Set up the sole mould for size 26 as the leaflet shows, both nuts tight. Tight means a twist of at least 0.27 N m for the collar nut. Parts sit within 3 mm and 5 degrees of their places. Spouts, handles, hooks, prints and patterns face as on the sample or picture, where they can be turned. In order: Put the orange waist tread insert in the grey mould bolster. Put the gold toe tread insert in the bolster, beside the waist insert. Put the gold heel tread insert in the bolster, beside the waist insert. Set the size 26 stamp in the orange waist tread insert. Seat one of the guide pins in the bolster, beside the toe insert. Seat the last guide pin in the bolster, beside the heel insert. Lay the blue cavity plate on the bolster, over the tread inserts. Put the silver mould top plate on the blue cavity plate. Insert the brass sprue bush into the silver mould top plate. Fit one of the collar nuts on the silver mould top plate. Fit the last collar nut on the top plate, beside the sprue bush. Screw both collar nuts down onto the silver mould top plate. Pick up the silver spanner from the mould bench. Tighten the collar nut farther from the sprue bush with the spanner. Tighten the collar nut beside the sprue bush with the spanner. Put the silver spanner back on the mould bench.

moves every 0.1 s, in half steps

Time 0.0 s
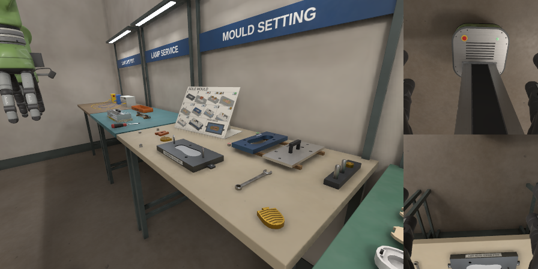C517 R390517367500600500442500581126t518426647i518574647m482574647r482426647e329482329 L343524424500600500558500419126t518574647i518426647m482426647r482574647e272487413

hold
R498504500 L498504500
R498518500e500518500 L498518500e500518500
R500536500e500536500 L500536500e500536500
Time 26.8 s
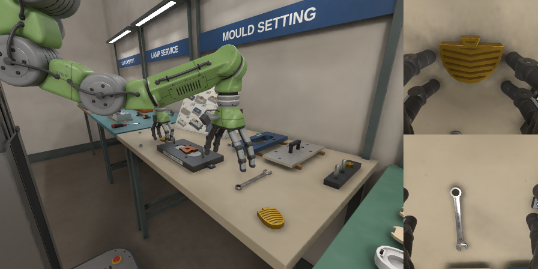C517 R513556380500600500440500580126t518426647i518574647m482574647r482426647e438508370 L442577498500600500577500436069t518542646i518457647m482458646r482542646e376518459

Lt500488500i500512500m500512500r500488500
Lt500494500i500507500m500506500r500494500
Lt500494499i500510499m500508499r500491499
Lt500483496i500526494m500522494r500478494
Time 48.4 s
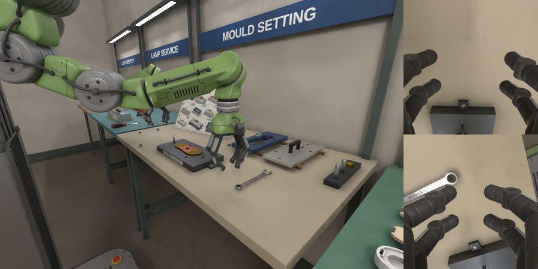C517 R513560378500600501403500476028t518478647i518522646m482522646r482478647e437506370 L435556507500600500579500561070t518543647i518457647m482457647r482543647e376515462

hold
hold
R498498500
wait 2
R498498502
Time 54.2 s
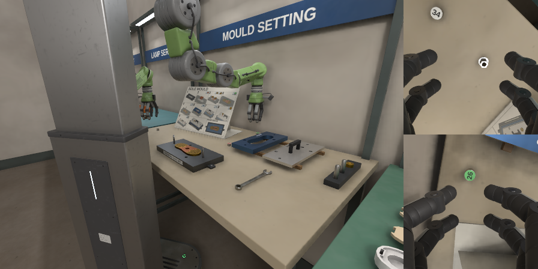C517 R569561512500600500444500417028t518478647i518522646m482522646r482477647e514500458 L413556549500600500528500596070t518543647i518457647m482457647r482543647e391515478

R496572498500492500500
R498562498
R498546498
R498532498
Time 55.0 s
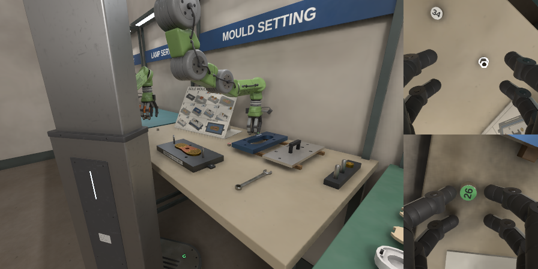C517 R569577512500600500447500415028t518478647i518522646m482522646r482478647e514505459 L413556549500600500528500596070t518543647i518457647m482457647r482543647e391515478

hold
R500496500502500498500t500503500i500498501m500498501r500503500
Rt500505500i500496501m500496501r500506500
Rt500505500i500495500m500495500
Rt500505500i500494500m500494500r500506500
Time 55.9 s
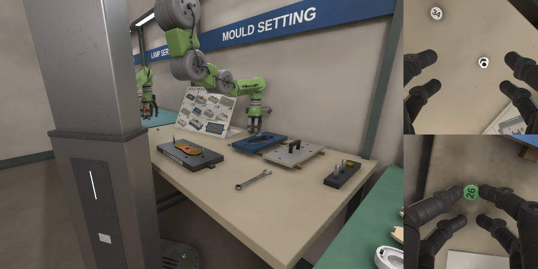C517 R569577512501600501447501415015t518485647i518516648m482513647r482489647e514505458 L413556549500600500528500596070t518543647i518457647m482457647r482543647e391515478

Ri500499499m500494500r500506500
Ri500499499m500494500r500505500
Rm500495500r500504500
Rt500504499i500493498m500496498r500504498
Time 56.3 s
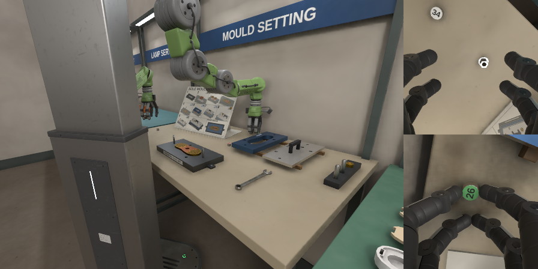C517 R569577512500600500447501415016t518484647i518516647m482507647r482493647e514505458 L414556549500600500528500596070t518543647i518457647m482457647r482543647e391515478

Rt500506498i500489496m500493495r500508495
hold
Rt500507498i500490497m500492497
Rm500492497r500507497
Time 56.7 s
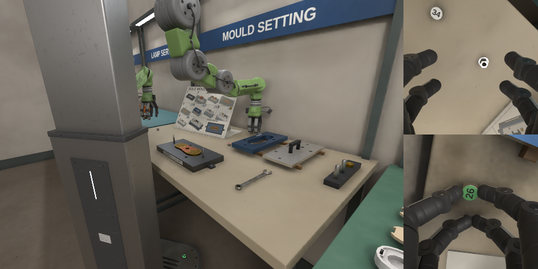C517 R569577512500600500447501415013t518485647i518514647m482507646r482495646e514505458 L414556549500600500528500596070t518543647i518457647m482457647r482543647e391515478

hold
R498494498
R498478498
R498456498
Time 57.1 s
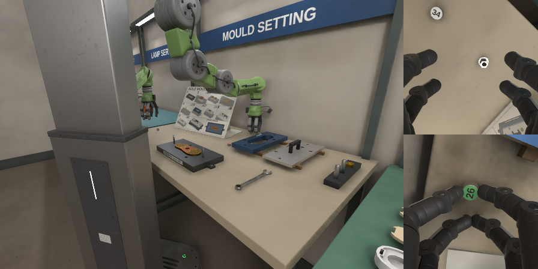C517 R569575512500600500447501415013t518485647i518515647m482506646r482494646e514505458 L414556549500600500528500596070t518543647i518457647m482457647r482543647e391515478

R498430498
R500410498
R498390498
R498374500
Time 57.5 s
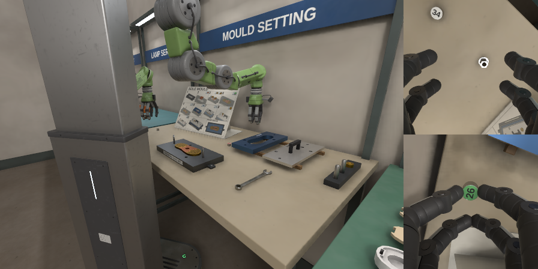C517 R569558512501600501447501415013t518485647i518515647m482506646r482494646e513500458 L413556549500600500528500596070t518543647i518457647m482457647r482543647e391515478

R498364500
R500372500e511424511 Le500502502
R506438497
R514514497498500502500
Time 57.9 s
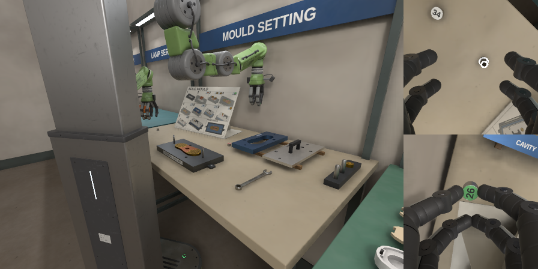C517 R570536512501600501447502415013t518485647i518515647m482506646r482494646e515488459 L413556549500600500528500596070t518543647i518457647m482457647r482543647e391515478

R516570497
R518580498
R512570499500500500500
R508550497
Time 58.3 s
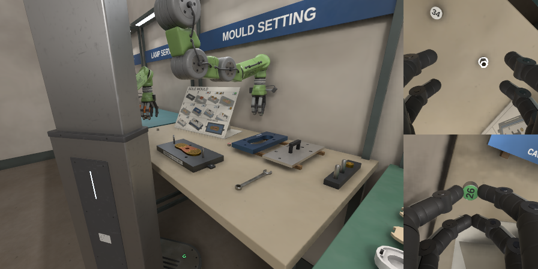C517 R573551512499600500447499415013t518485647i518515647m482506646r482494646e517494460 L414556549500600500528500596070t518543647i518457647m482457647r482543647e391516478

R502524498
hold
hold
hold
B497499500
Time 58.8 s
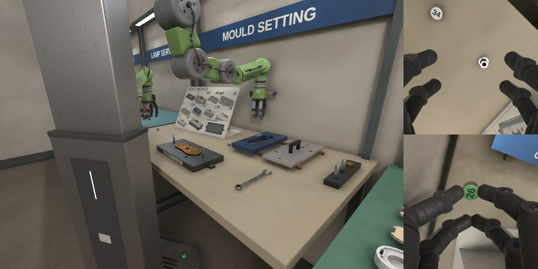C517 R574554512500600500447500415013t518486647i518515647m482506646r482494646e517495460 L413556549500600500528500596070t518543647i518457647m482457647r482543647e391516478

B490495500
B478489500
B467483500
B457478500
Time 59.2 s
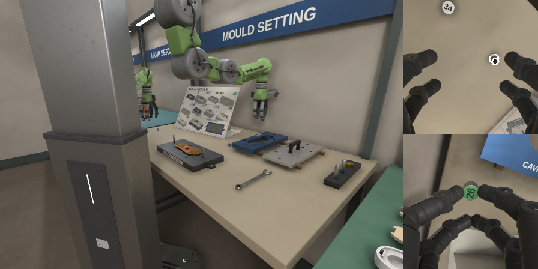C517 R575554505500600499447499415013t518486647i518515647m482506646r482494646e518495451 L414557542501600499528500596070t518543647i518457647m482457647r482543647e393516469

B449474500
B443472500
B440470500
B440470500
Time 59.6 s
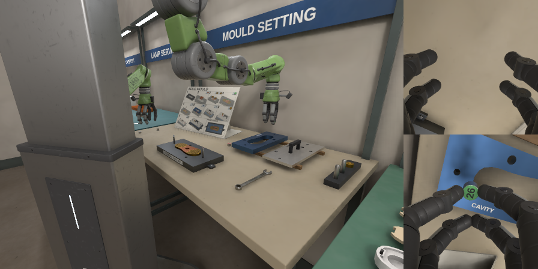C517 R579554478500600500447500415013t518486647i518515647m482506646r482494646e522495426 L419556515500600500528500596070t518543647i518457647m482457647r482543647e397516444

B442471500
B447473500
B453476500
B462481500
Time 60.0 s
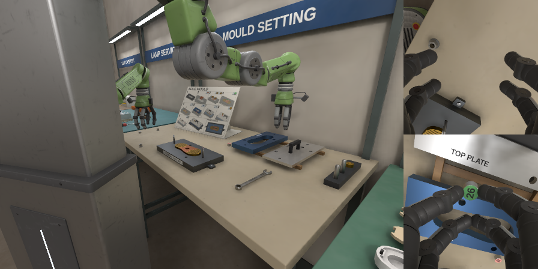C517 R584554453500600500447500415013t518486647i518515647m482506646r482494646e527495401 L423556490500600500528500596070t518543647i518457647m482457647r482543647e401516420

B471486500
B483491500
hold
hold
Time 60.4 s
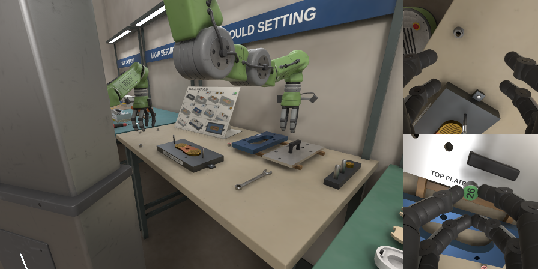C517 R585554443500600501447500415013t518486647i518515647m482506646r482494646e528495392 L425556480500600501528499596070t518543647i518457647m482457647r482543647e403516410

hold
hold
hold
hold
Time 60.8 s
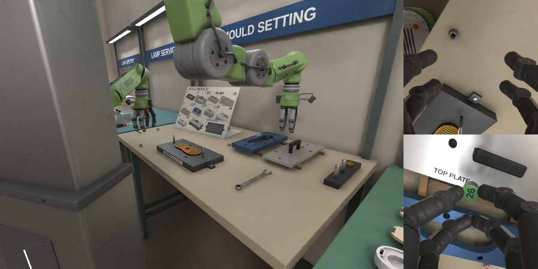C517 R585554445500600500447500415013t518486647i518515647m482506646r482494646e528495392 L425557482500600500528500596070t518543647i518457647m482457647r482543647e403516411

hold
hold
hold
hold
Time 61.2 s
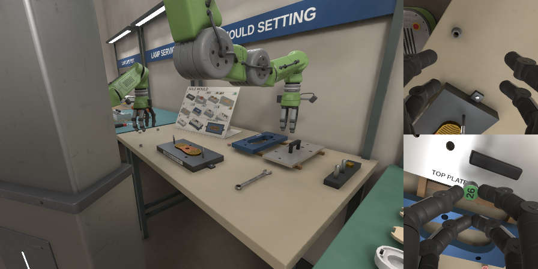C517 R585554444500600500447500415013t518486647i518515647m482506646r482494646e528495392 L425556481500600500528500596070t518543647i518457647m482457647r482543647e403516411

R482498500
R464498497
R443500497500502500500
R426500499
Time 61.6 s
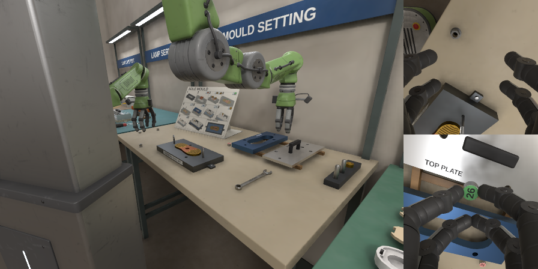C517 R579554445500600500447500415013t518486647i518515647m482506646r482494646e524497390 L425556481500600500528500596070t518543647i518457647m482457647r482543647e403516410

R404502501500504500500
R388504503
R378506503500504500500
R372506506500504500500
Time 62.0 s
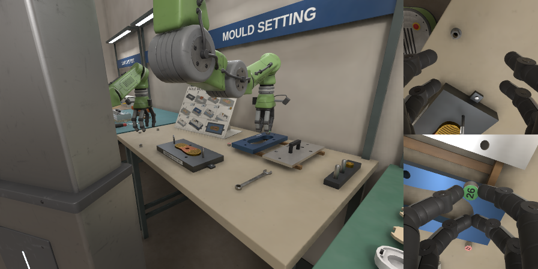C517 R557555446501600500445501417013t518486647i518515647m482506646r482494646e510503384 L425556482500600500528500596070t518543647i518457647m482457647r482543647e403515411

R370506510
R371506516500504502500
R372506522500504502500
R372506522500504502500
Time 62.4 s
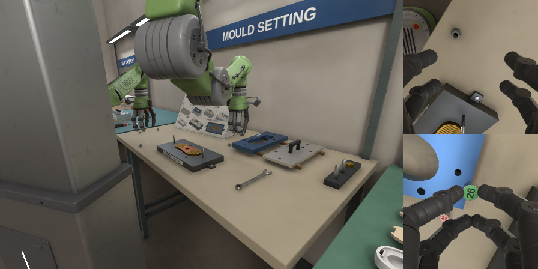C517 R531557449501600500442501418013t518486647i518515647m482506646r482494646e499507379 L424556481500600500528500596070t518543647i518457647m482457647r482543647e403515411

R371506514500504502500
R370506504500504502500
R371506490500504502500
R372506482500504502500
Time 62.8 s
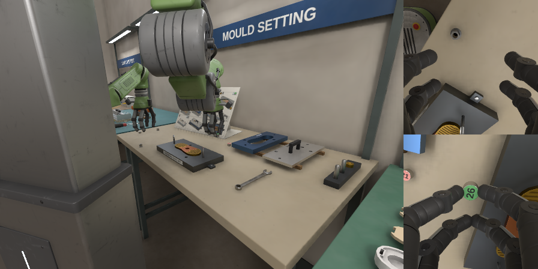C517 R504558451501600500440501420013t518486647i518515647m482506646r482494646e492509375 L424556482500600500528500596070t518543647i518457647m482457647r482543647e403515411

R376508482500504502500
R382510487
R397514496500502502500e482506502
R418522500e485506507
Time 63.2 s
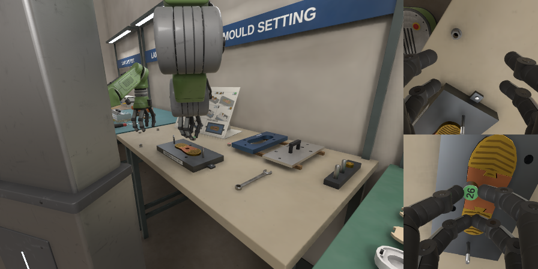C517 R480560448502600500438501421013t518486647i518515647m482506646r482494646e488512372 L424556481500600500528500596070t518543647i518457647m482457647r482543647e403515411

R446528501500502502500
R472532499
R490518499
R498506498
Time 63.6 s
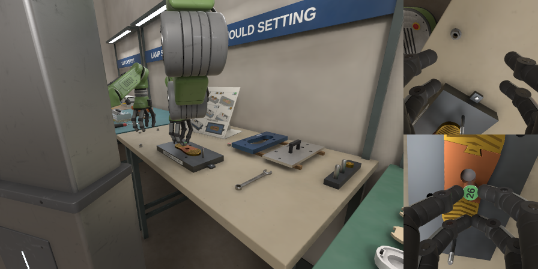C517 R472566448501600500438501422013t518486647i518515647m482506646r482494646e486514373 L424556482500600500528500596070t518543647i518457647m482457647r482543647e403516411

hold
hold
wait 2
R504500498
hold
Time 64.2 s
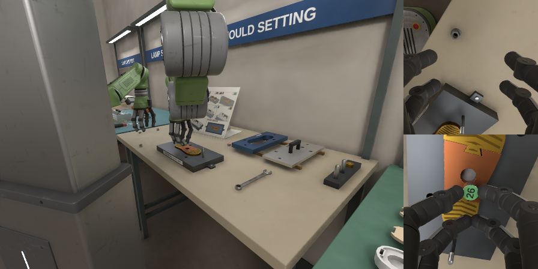C517 R473566448501600500438501422013t518486647i518515647m482506646r482494646e486514373 L424556482500600500528500596070t518543647i518457647m482457647r482543647e403516411

R502500498
hold
hold
R508508495500504500500e502514498
R515514493500506500500
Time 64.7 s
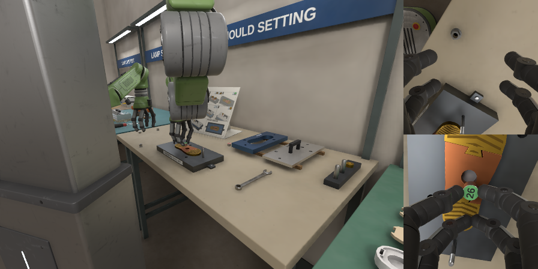C517 R473567448501600500437501422013t518486647i518515647m482506646r482494646e486515373 L424556482501600500528500596070t518543647i518457647m482457647r482543647e403516411

R513512493
R506502495500502500500
hold
hold
